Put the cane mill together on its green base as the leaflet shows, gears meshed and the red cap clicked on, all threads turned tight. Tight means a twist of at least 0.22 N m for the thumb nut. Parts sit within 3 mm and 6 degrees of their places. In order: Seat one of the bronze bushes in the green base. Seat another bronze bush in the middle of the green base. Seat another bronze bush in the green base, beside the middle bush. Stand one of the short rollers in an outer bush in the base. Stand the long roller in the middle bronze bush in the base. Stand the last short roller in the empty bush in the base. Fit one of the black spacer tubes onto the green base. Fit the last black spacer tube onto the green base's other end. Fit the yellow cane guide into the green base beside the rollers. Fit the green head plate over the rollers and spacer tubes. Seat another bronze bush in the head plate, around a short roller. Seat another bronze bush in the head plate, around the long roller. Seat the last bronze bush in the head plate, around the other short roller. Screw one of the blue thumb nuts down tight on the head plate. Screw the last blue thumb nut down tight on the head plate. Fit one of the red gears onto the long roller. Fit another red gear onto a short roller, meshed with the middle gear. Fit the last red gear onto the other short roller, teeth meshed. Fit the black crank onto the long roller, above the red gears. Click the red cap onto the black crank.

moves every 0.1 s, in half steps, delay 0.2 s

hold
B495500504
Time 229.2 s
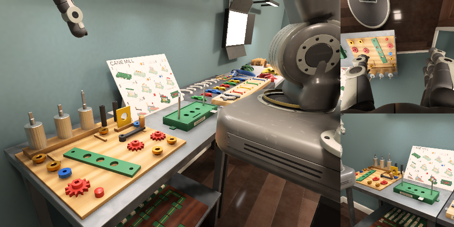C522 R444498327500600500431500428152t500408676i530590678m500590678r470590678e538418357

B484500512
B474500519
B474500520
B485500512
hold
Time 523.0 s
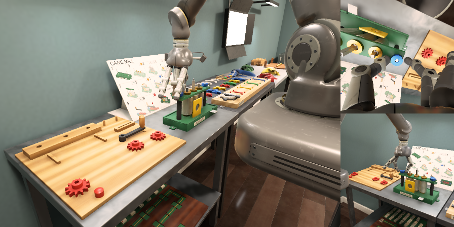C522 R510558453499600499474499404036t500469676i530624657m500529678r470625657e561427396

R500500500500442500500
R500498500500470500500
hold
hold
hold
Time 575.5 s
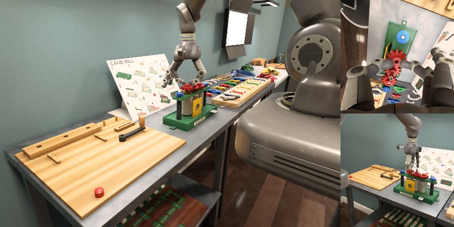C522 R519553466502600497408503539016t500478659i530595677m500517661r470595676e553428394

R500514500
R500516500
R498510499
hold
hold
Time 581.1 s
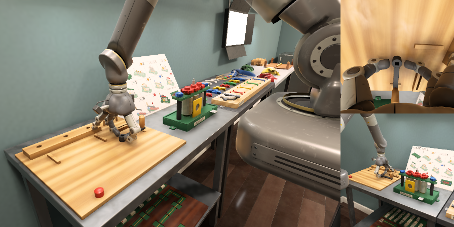C522 R456591414498600501420498560033t500470658i530626655m500527660r470625657e513446384

Rt500504500i500498502m500496500
Rt500505500i500499501m500495500
hold
Rt500503500m500495500
Rt500503500m500495500
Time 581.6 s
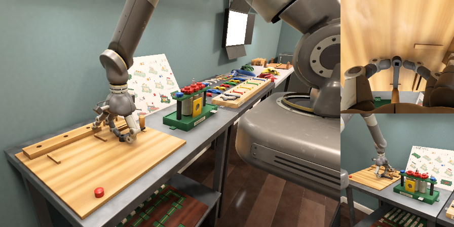C522 R456591414497600501420497560028t500473658i530626656m500524660r470625657e513446384

Rm500495500
Rt500499500m500499500
Rt500505497i500495504m500490495r500498502
Rt500511494i500493506m500481489r500494505
Rt500516491i500493506m500475484r500491508
R500506500i500493506r500492507
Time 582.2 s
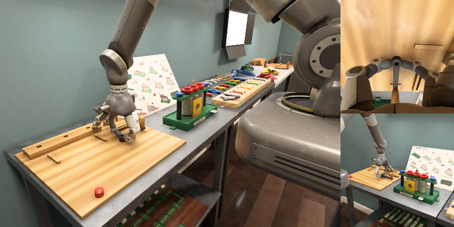C522 R456591414497600501420497560020t500475658i530625656m500519660r470625657e513446384

R500496500t500517492i500493506m500475486r500492506
R500482500i500493506m500475485r500492506
R500458500498502493500i500492506r500494504
R499432502499506496500i500492506
R501416502499516498500i500492506
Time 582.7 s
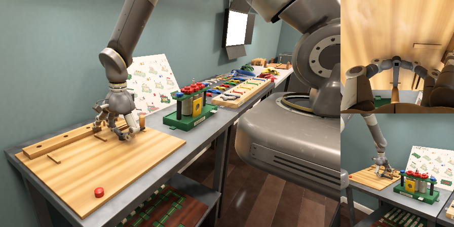C522 R456589414499600501420499560017t500477657i530619661m500518659r470610669e514445384

R503414505501528498500i500492505r500502499
R502422507501534498500i500492505
R505436505501534498500i500492505
R507446506501536498500i500492505
R506448508501536498500i500492504
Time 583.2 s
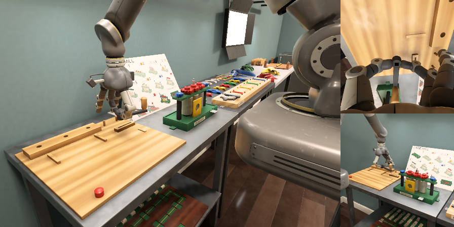C522 R457568415500600501433500574017t500478657i530608669m500518659r470605672e522435377

R506450508501536498500i500493503
R509450511501536498500
R511452511501536498500i500496502
R513452512501536498500
R515454514501536498500
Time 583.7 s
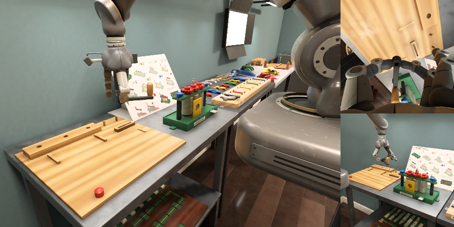C522 R459554417501600501463500593017t500478657i530597675m500518659r470607671e527430372

R516454517501536498500
R520456518501536498500
R522458519501536498500
R523460521501534498500
R526462526501536498500
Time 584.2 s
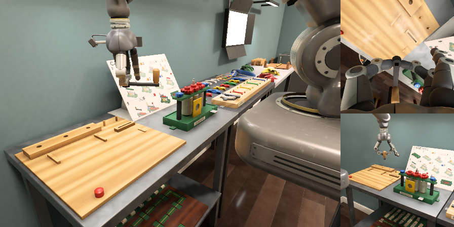C522 R463541421502600501498499600017t500478657i530594677m500518659r470607671e532426368

R528466527500536500500
R530470527500536500500
R532472528501536498500
R533474530501536498500
R535480531501534498500
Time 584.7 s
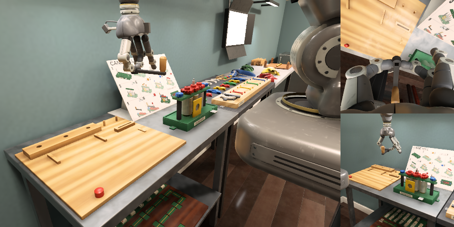C522 R470531428502600500532499595017t500478657i530594677m500518659r470607671e537424367

R537484531501534498500
R536486533501536498500
R536488533501536498500
R538490534501536498500
R540490534502536501500
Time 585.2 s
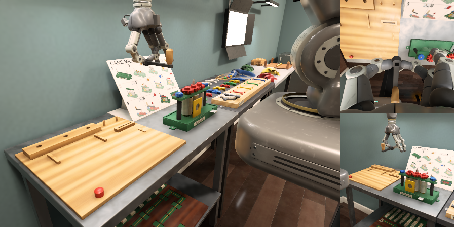C522 R480526437503600500563498578017t500478657i530594677m500518659r470607671e540422368

R539490532502536501500
R539490532501536498500
R536492533501536498500
R538492534501536498500
R539490532500534500500
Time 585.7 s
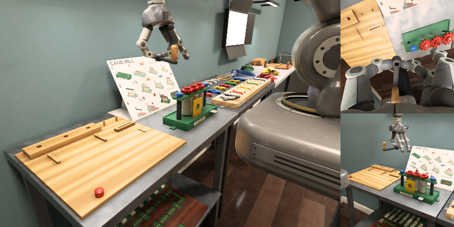C522 R490523445503600500584498554017t500478657i530594677m500518659r470607671e542422369

R538488534500534500500
R538490534501536498500
R538492534502536499500
R538494534502536501500
R539496532500536500500
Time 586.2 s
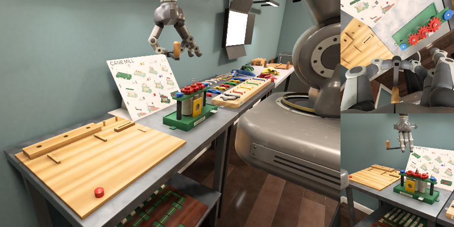C522 R502520455504600499598497519017t500478657i530594677m500518659r470607671e542422372

R538500534501536498500
R538504534501536498500
R539506532502536501500
R539512532502536501500
R539520532500536500500
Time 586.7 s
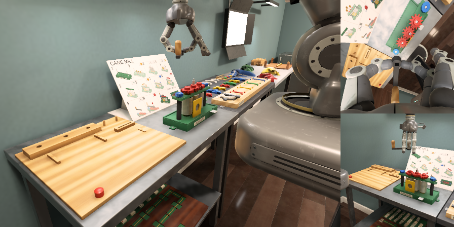C522 R512520464504600499599496483017t500478657i530594677m500518659r470607671e541424376

R535528531500534500500
R536544529502534501500
R534560526502534501500
R526570518502524499500
R514568510502514499500
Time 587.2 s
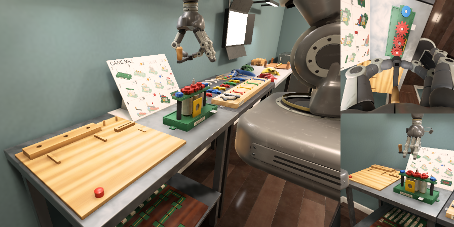C522 R523527473503600498587497451017t500478657i530594677m500518659r470607671e538427382

R506550502
R502530499
R500516500
R500508500
R500504500
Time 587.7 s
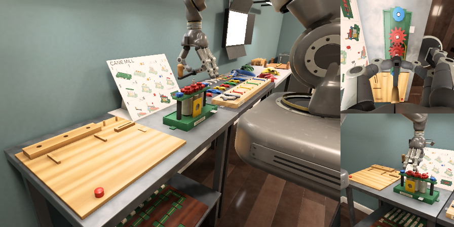C522 R527543476503600499580497440017t500478657i530594677m500518659r470607671e534432387

R501502498499500502500
hold
R500500500
hold
hold
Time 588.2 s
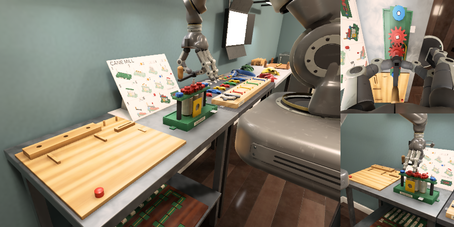C522 R527544475503600499580497440017t500478657i530594677m500518659r470607671e534432387

hold
R504504501493502504500
R503510503485502508500
R503516503
R502518501
R501514498499500502500
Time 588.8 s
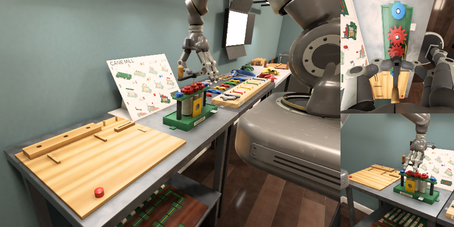C522 R527546476499600493580496440017t500478657i530594677m500518659r470607671e534434391

R500512500
R500512500
R499510498
hold
hold
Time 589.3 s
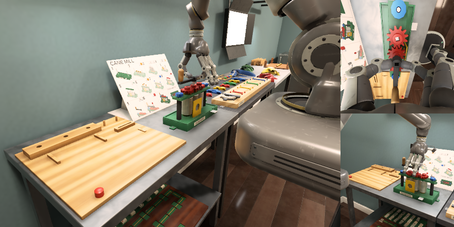C522 R527550476498600492580497440017t500478657i530594677m500518659r470607671e534436393

hold
hold
R500508500
R500518500
R500520500
R500514500
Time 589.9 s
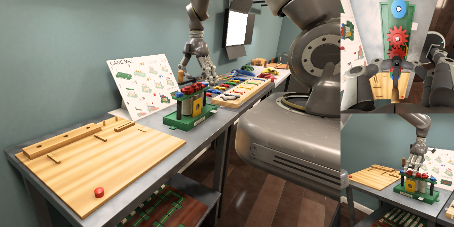C522 R527551476498600492580497440017t500478657i530594677m500518659r470607671e533436394

hold
R500504500
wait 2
Rt500508496m500486493r500501500
Rt500501500m500499500
Rt500498500m500501500
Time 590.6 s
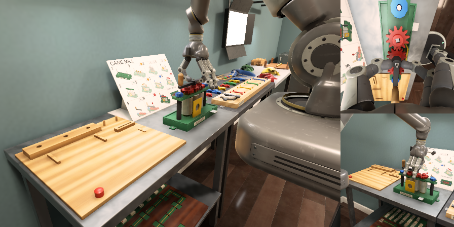C522 R527554476498600493580497440017t500478657i530594677m500518659r470607671e533437395

Rt500497500m500502500r500500501
Rt500496500m500502500r500500501
R502502501t500494501i500509496m500506500r500504497
Ri500519490m500507500r500507495
Rt500497501i500519489m500505501r500511492
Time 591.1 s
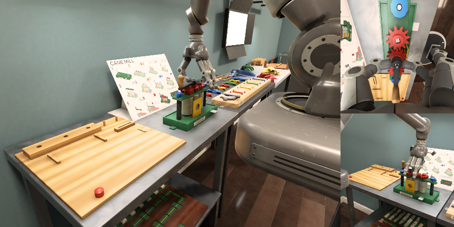C522 R527554476498600492580497440024t500474657i530594676m500521659r470606672e532437395

Rt500499500i500515490r500511491
Ri500512491r500510492
R500494500i500510492r500508493
R500486500i500507494
R500468500
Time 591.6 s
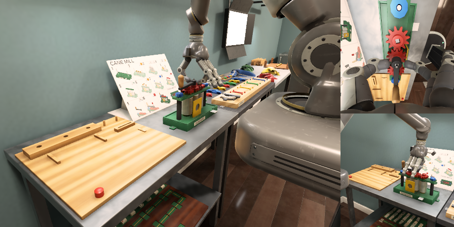C522 R527554476498600492580497440034t500470657i530619662m500527660r470621660e532437395

R498446499i500502498r500502499
R491430487500498500500
R483422466501494498500i500501499
R473434442501490498500
R458458422500484500500
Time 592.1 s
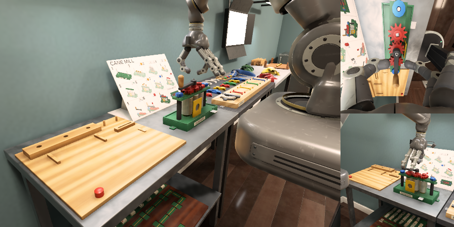C522 R526541474498600493580497441034t500470657i530624657m500527660r470625657e535433390

R452482412500478500500
R451498407498474499500
R452510405500474500500
R449516407500472500500
R449516407501472498500
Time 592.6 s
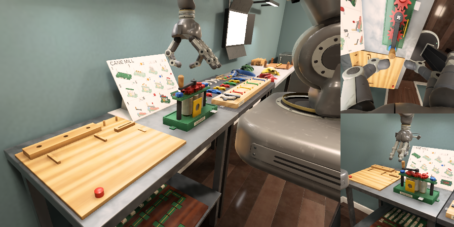C522 R515533454500600494589497455034t500470657i530625657m500527660r470625657e542423373

R451518407500472500500
R452520405500472500500
R451518407500472500500
R449518407500472500500
R451520407500472500500
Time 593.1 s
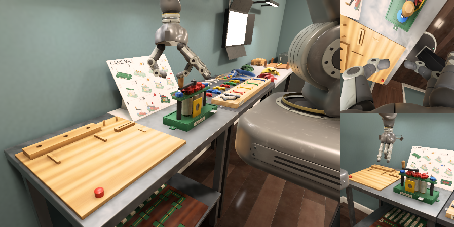C522 R500539425502600495598497483034t500470657i530625657m500527660r470625657e548418361

R453518408501472502500
R451518407501472502500
R451518407499472502500
R451520407499472502500
R453520408499472502500
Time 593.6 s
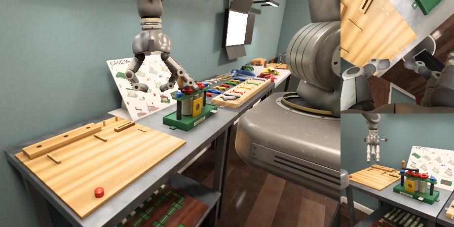C522 R487544399502600497599498510034t500470657i530625657m500527660r470625657e550417355

R453518408499472502500
R451518407499472502500
R451522409499474502500
R453528410501474502500
R454538412501472502500
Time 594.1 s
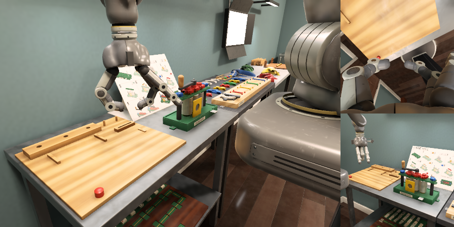C522 R473549374502600498593499536034t500470657i530625657m500527660r470625657e545418350

R459550418499472502500
R462562427499474502500
R467574441499476502500
R476586454499482502500
R485586471499488504500
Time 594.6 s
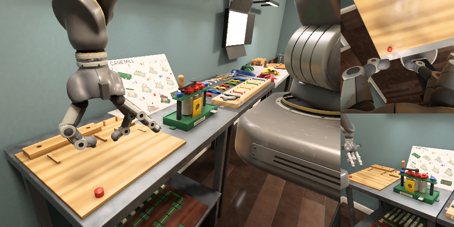C522 R461563351502600500581499559034t500470657i530625657m500527660r470625657e532424343

R494578486
R499560498499498502500
R499540502
R499520502
hold
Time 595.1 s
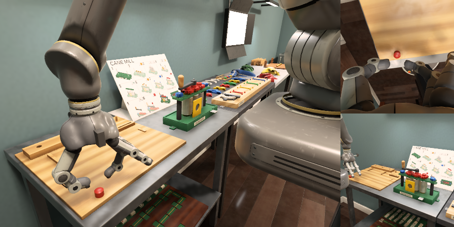C522 R458584345501600500575499566034t500470657i530625657m500527660r470625657e516434339

R502500501
hold
hold
R499506502t500501501m500499500
R499516504
R499524504t500501500
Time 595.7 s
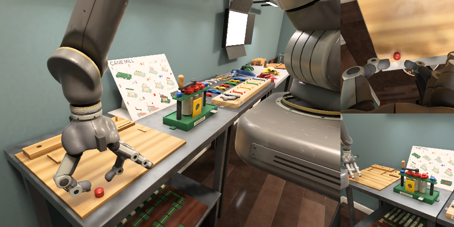C522 R458585345500600500575500566034t500470657i530625657m500527660r470625657e515435339

R499528502
R499526502
R500518500
R500510500
hold
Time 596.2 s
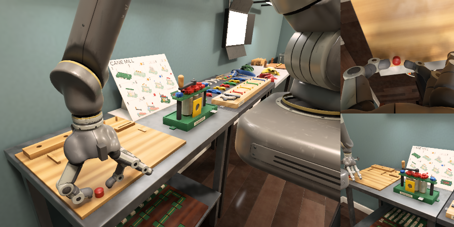C522 R458591346500600500575500566032t500471658i530625657m500527660r470625657e510439340

hold
hold
Rt500504500m500495500
hold
Rt500504500m500495500
Rt500503500m500495500
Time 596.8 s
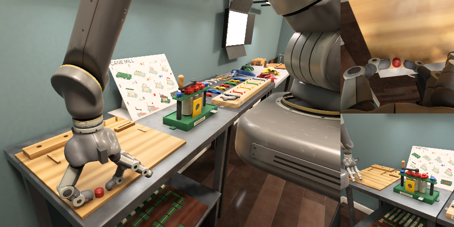C522 R458593346500600500575500566028t500473658i530625657m500524660r470625657e510440340

Rt500503500m500495500
Rt500503500m500495500
Rt500499500m500499500
Rt500502498i500498502m500495497r500498502
Rt500505497i500493506m500490494r500493506
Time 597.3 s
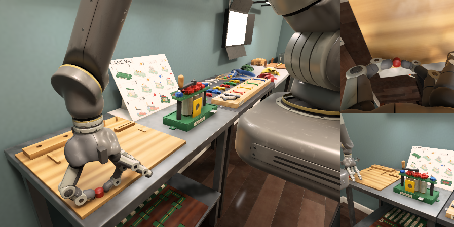C522 R458593346500600500575500566019t500476658i530625657m500518661r470625657e510440340

Rt500508495m500486492
R500494500t500508496i500492506m500488494r500492506
R502484501t500509496i500492506m500487494r500492506
R502466501i500492506r500492506
R501444502i500492505r500492505
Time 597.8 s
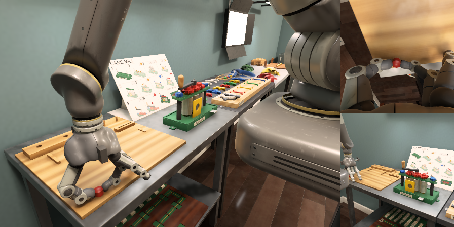C522 R458592346500600500575500566016t500477657i530616664m500516659r470616664e510439340

R506422510i500492505r500492505
R511408520i500492505r500492505
R519404535i500492505r500492505
R527410551i500492504r500493504
R534420565
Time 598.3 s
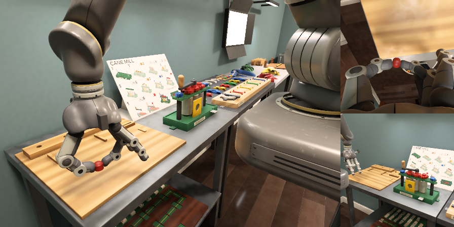C522 R459572349500600500575500566016t500477657i530604672m500516659r470604672e522430341

R539432575501498498500
R543444583i500496502r500498500
R546456588
R547462590r500498501
R549466593i500499500r500497501
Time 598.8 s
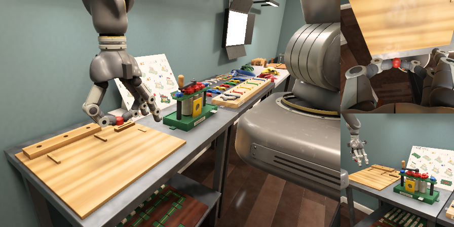C522 R470553369500600500575500566016t500477657i530596676m500516659r470598675e541420348

R551468593
R551468593501498498500
R549468593
R549470593
R549470593
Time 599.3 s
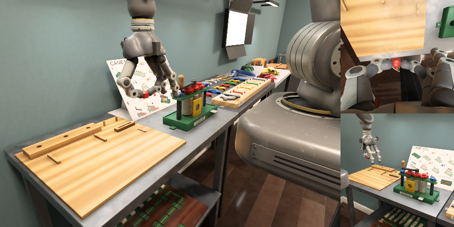C522 R484543394500600499574500567016t500477657i530594676m500516659r470594676e552416354

R549468591
R549468593
R549468593
R547470590500498500500
R549470591
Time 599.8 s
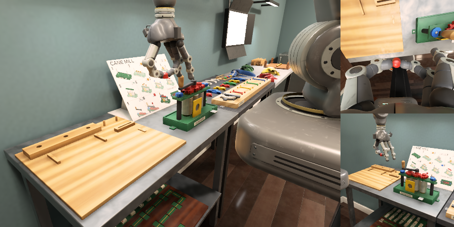C522 R498534420500600499574500567016t500477657i530594676m500516659r470594676e557416358

R549470593
R549468593
R549470593
R551474593
R551488593
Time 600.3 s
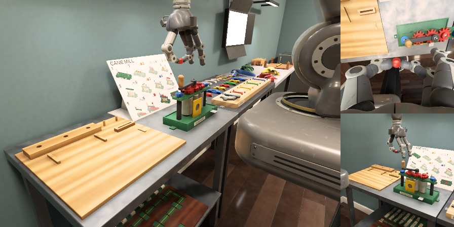C522 R510527443500600499573501568016t500477657i530594676m500516659r470594676e554417365

R550504595
R546528588502498499500
R538556571
R528574549
R515576527
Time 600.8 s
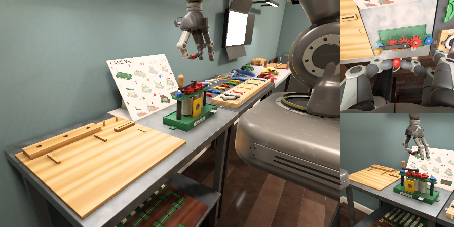C522 R525527470500600499573500569016t500477657i530594676m500516659r470594676e547423379

R506562510
R500542500
R499524498
R499512498
R499506498
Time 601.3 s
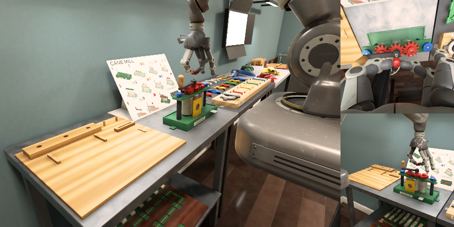C522 R528544476501600500573500569016t500477657i530594676m500516659r470594676e542429389

hold
R500502500
R500502500
R500502500
hold
